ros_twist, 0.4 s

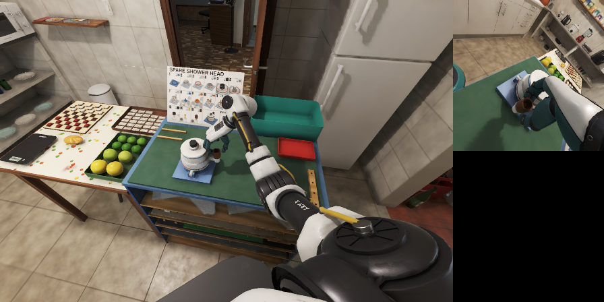R 544 -265 128, 0 0 -100, 34 94 1, 33, tips 14 21 124, 24 70 125, 5 67 125, -10 42 57, -22 41 52. Base. Camera 63 -44 701, 59 -33 -74, -48 -87 0

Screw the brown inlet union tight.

twist: {linear: {x: 0.000, y: 0.001, z: 0.000}, angular: {x: 0.00, y: 0.00, z: 0.30}}
gripper: {position: 0.041}
thumb: {thumb_x: 0.001, thumb_y: 0.005, thumb_z: 0.000}
index: {index_x: -0.002, index_y: -0.002, index_z: 0.000}
middle: {middle_x: 0.003, middle_y: 0.012, middle_z: 0.000}
ring: {ring_x: 0.000, ring_y: -0.006, ring_z: 0.016}
little: {little_x: -0.001, little_y: -0.003, little_z: 0.006}
cmd_vel: {linear: {x: 0.000, y: 0.000}, angular: {z: 0.000}}
